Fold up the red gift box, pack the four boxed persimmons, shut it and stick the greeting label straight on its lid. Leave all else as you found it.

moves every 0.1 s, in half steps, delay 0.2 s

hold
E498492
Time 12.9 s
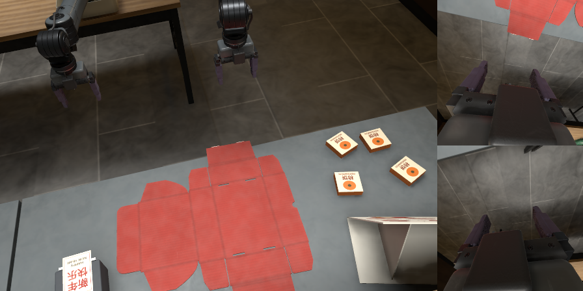C551 R374698461500600500403500477094e369649552 L498688468500600500403500476094e491641558

E492474
E487458
E487457
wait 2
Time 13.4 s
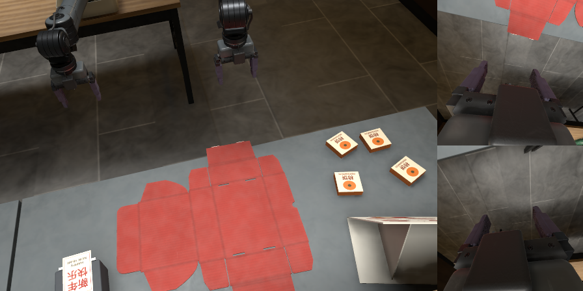C551 R374698461500600500403500477094e369649552 L498688468500600500403500476094e491641558

hold
hold
hold
hold
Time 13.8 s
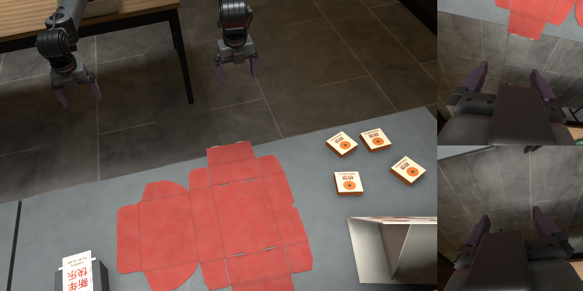C551 R374698461500600500403500477094e369649552 L498688468500600500403500476094e491641558

hold
B503500500
B513500500
B528500500
B542501500
B550501500
B549501500
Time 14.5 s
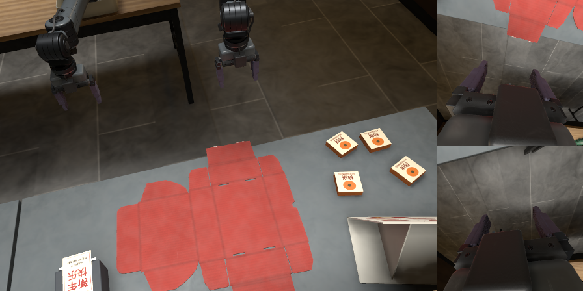C551 R376698456500600500403500477094e371649546 L499688463500600500403500476094e493641552

B542500500
B529500500
B512500500
hold
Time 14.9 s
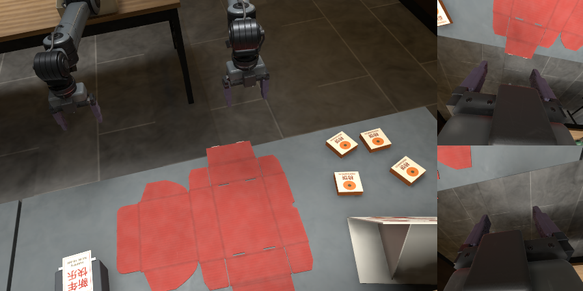C551 R381698435500600500403500477094e376649526 L504688442500600500403500476094e498641532

hold
hold
hold
hold
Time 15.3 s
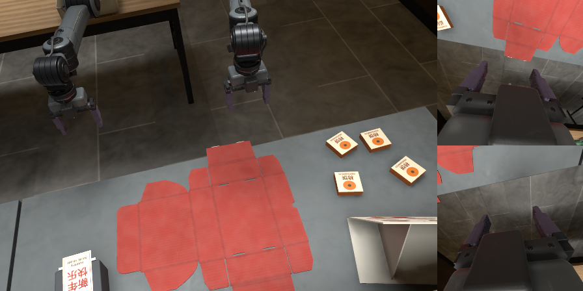C551 R382698433500600500403500477094e377649523 L505688439500600500403500476094e498641529

hold
hold
R505498495498498500500
R515494487498496501500
R527490480495492503500
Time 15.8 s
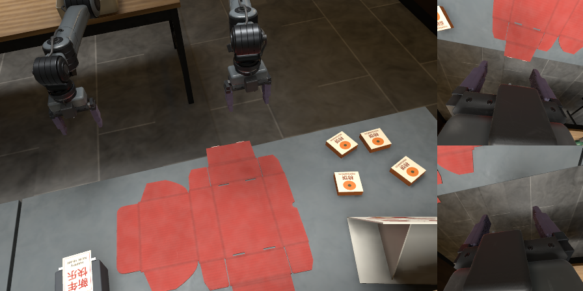C551 R382698433500600500403500477094e377649523 L505688439500600500403500476094e498641529

R538486470491488502500
R550482465489486502500
R562476457487482503500
R571472453485480505500
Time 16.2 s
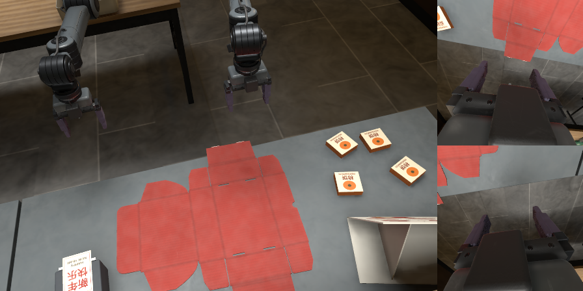C551 R387696428499600496404498471094e377648520 L505688439500600500403500476094e499641529

R581466452480476506500
R592464452480474506500
R603462455478470505500
R611460459478468505500
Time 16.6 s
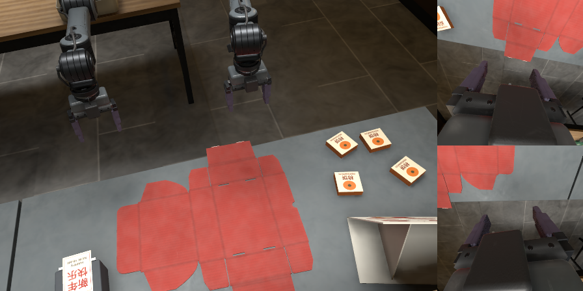C551 R403690418497599484410490457094e378646513 L505688439500600500403500476094e499641529

R613462467478466505500e508478450
R615464476476464505500e502474447
R612470486478462507500e504472450
R610476495480462507500e508470450
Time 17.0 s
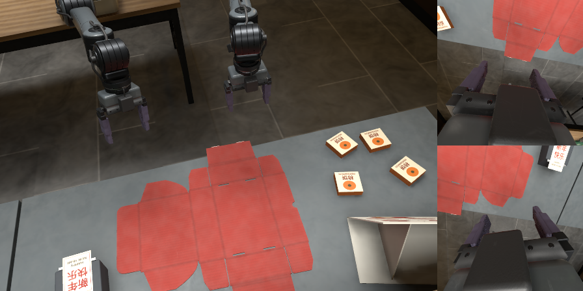C551 R427681409498594467424477440094e380642502 L505688439500600500403500476094e499641529

R606478505480462507500e505466452
R602474512478462505500e503462451
R602468522479464501500e502460449
R597466531480468497500e504458450
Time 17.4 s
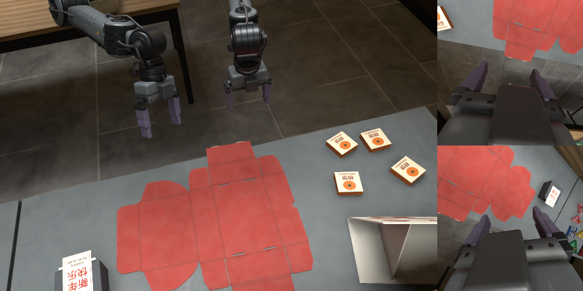C551 R451675408504588452445461426094e381635491 L505688439500600500403500476094e499641529

R587472541482468496500e501456453
R570488552488468499500e499452454
R550504557491470502500e498450456
R526520556494474507500e498450458
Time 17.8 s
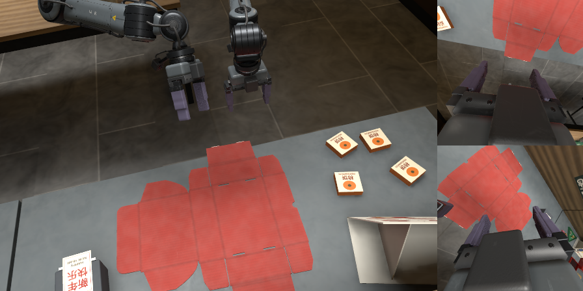C551 R473669414518579441465449421094e381625480 L505688439500600500403500476094e499641529

R502534552500476510500e495448462
R487538546504478511500e496444464
R484532541505478512500e503436462
R497516540510478509500e516428461
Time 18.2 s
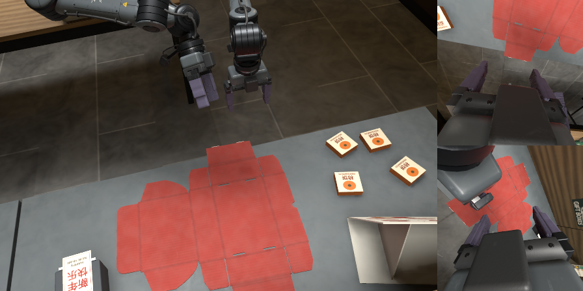C551 R479673426526577442485444419094e380614470 L505688439500600500403500476094e499641529

R512494538515478506500e527422465
R516482535517480506500e534420471
R509478531519482509500e534420477
R497480528518486512500e531426483
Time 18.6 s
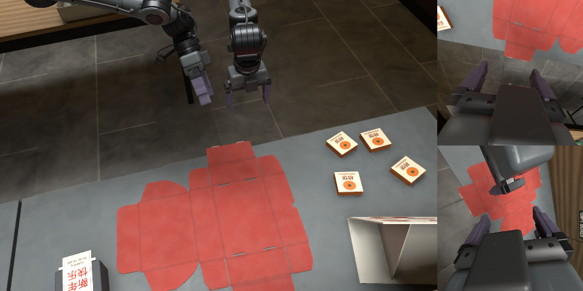C551 R478676435530582451502449414094e383598462 L505688439500600500403500476094e499641529

R485482521515492514500e530424487
R476484515515494516500e527432492
R468482507512498517500e522436495
R465484502510502517500e521444499
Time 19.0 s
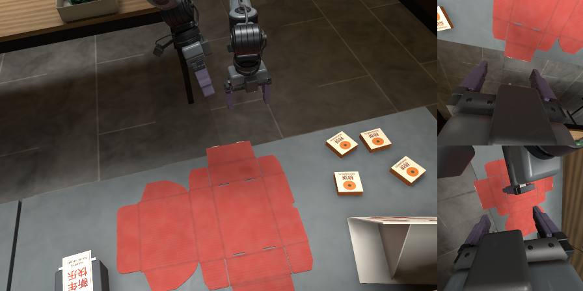C551 R477672441527590465515460409094e390581458 L505688439500600500403500476094e499641529

R463486499508502516500e516448500
R464484496506504516500e514454501 Le500502502
R468486496505504514500e512464503
R474488498504504511500e512472503
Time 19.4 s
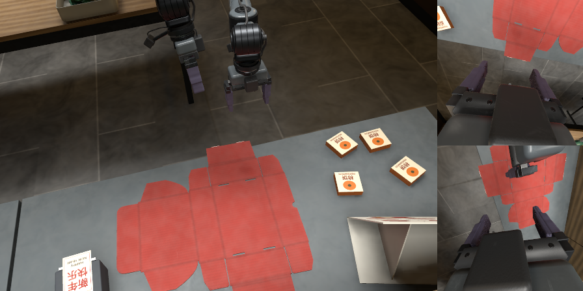C551 R470668442515595472519470407094e394568457 L505688439500600500403500476094e499640529

R478490497502504509500e510480502
R488492497501502504500e508484502
R494498499
hold
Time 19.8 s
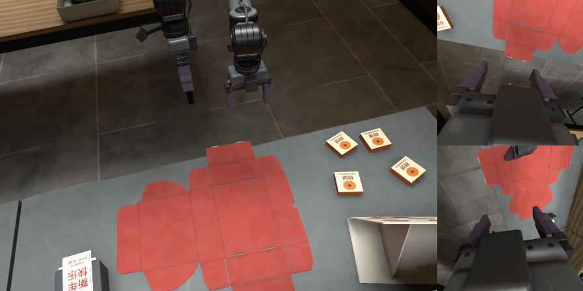C551 R463666441506596474519474405094e396561458 L505688439500600500403500476094e498640529

hold
R500500500
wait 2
L501496496499502498500
L505490489495506495500
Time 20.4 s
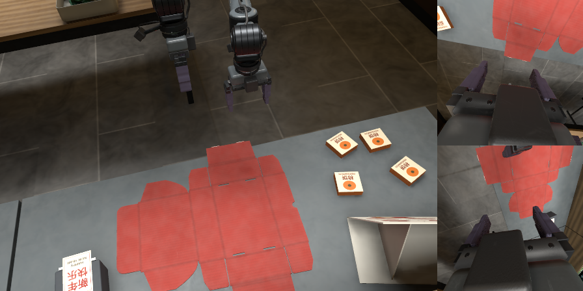C551 R463665441505597475518474405094e396560458 L505688439500600500403500476094e498640529

L507482479492512490500
L509474469487516485500
L509468463484522480500
L507462461483528477500
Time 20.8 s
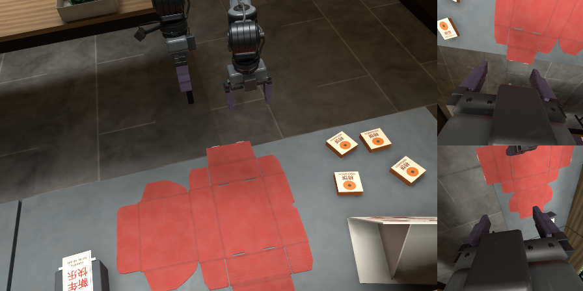C551 R463665441505597475518474405094e396560458 L506685436506600495402505483094e500640529

L504456458481532475500
L498456458480536473500
L488458462480542471500e550484487
L481460469481550469500e557478485
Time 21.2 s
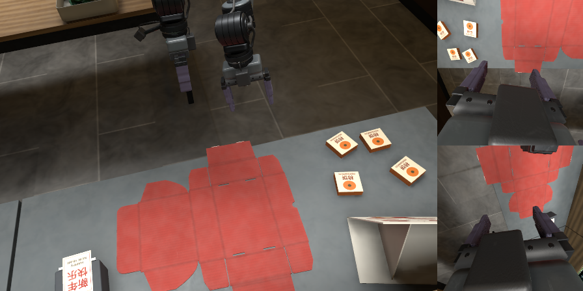C551 R463665441506597475518474405094e396560458 L507676427521595479403522503094e508638527

L475448467479564466500e567470487
L459416464476584463500e577460486
L441386472475606459500e587446482
L429386504481622450500e594434485
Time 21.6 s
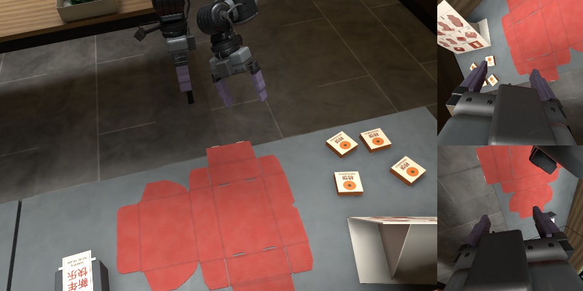C551 R462665441506597475518474405094e395560458 L502665419529583453421549537094e521633524

L428418551493626443500e594426494
L443462600507622436500e592420501
L477500640521618431500e592412510
L509530660531602438500e585410514
